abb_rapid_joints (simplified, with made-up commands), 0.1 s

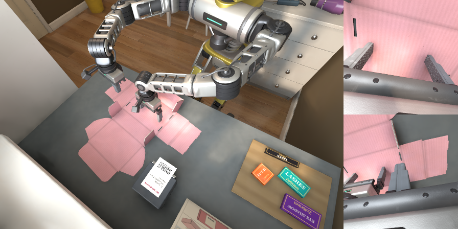R joints 89 26 -78 71 -97 98 -139, 553 -151 887, 6 1 -100, 5 -100 -1, 0. L joints 91 4 -104 69 -88 76 -111, 502 -18 775, 8 1 -100, 6 -100 0, 109. Torso joints 290. Base. Camera 695 360 1459, -32 -38 -87, -70 71 -5
T_ROB_R: MoveAbsJ [88.9,26.4,-78.2,71.2,-96.6,97.7,-139.1], v10, fine, tool0;
T_ROB_R: g_MoveTo 0.0;
T_ROB_L: MoveAbsJ [91.0,4.3,-104.2,69.5,-88.1,75.7,-111.0], v10, fine, tool0;
T_ROB_L: g_MoveTo 108.6;
Set_torso [290.4];
Set_base [0.0,0.0,0.0];

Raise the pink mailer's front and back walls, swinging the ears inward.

T_ROB_R: MoveAbsJ [89.4,19.6,-79.3,56.1,-101.6,90.1,-147.4], v800, fine, tool0;
T_ROB_R: g_MoveTo 0.3;
T_ROB_L: MoveAbsJ [89.7,3.2,-105.5,68.2,-88.7,75.5,-111.7], v100, fine, tool0;
T_ROB_L: g_MoveTo 110.0;
Set_torso [289.5];
